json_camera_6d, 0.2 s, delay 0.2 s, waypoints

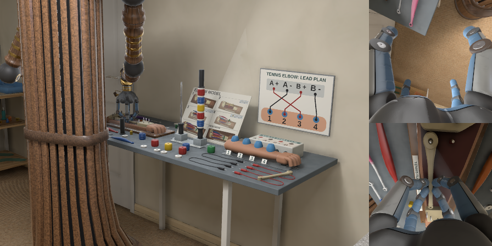R -349 -23 2849, -1 97 23, 100 -1 8, 16, tips 0 -18 178, 18 1 177, 1 18 178, -17 0 177. L -790 -160 2794, 8 95 29, 46 22 -86, 195, tips 0 110 179, 110 0 179, 0 -110 179, -110 0 179. Base. Camera 706, 1 -97 -23
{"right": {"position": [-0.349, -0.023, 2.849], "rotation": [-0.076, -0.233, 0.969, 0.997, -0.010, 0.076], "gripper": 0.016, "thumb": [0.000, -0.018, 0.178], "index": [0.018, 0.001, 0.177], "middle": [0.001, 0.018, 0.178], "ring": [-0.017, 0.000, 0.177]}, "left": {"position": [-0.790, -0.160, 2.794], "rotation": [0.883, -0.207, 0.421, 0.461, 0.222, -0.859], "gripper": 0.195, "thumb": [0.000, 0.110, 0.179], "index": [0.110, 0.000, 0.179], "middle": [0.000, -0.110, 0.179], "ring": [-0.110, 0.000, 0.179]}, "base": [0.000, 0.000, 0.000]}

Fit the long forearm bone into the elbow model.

{"right": {"position": [-0.349, -0.021, 2.849], "rotation": [-0.068, -0.236, 0.969, 0.998, -0.009, 0.068], "gripper": 0.021, "thumb": [0.000, -0.020, 0.178], "index": [0.020, 0.000, 0.178], "middle": [0.001, 0.021, 0.178], "ring": [-0.021, 0.000, 0.178]}, "left": {"position": [-0.789, -0.160, 2.793], "rotation": [0.883, -0.207, 0.421, 0.461, 0.223, -0.859], "gripper": 0.195, "thumb": [0.000, 0.110, 0.179], "index": [0.110, 0.000, 0.179], "middle": [0.000, -0.110, 0.179], "ring": [-0.110, 0.000, 0.179]}, "base": [0.000, 0.000, 0.000]}
